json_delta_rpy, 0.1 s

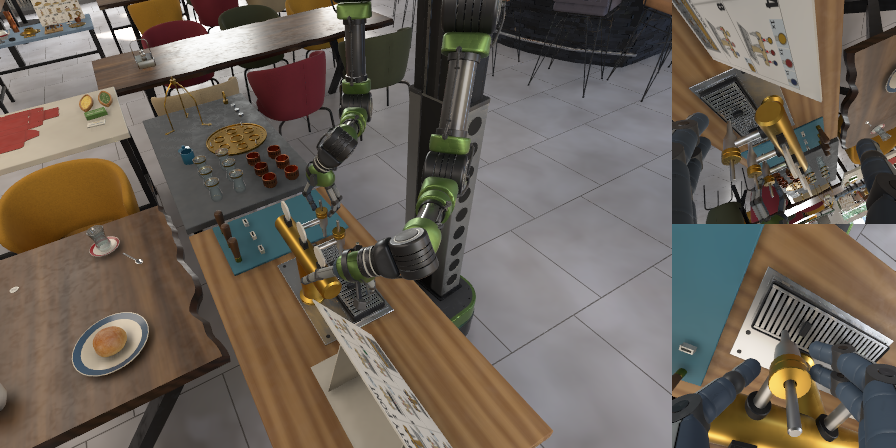R 408 11 198, 10 8 -99, -46 89 3, 43, tips 0 -30 145, 12 30 147, -12 30 147. L 584 360 293, 7 -54 -84, 83 -44 35, 126, tips 0 75 146, 12 -74 147, -12 -74 147. Base. Camera 893 893 1003, -39 -65 -66, -82 57 -8

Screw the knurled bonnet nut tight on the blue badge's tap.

{"right": {"position": {"x": 3.0, "y": 2.7, "z": 0.8}, "rotation": {"roll": 0.2, "pitch": -0.3, "yaw": 3.8}, "grip": 0.33, "index": {"index_x": 0.0, "index_y": -1.0, "index_z": -0.2}}}
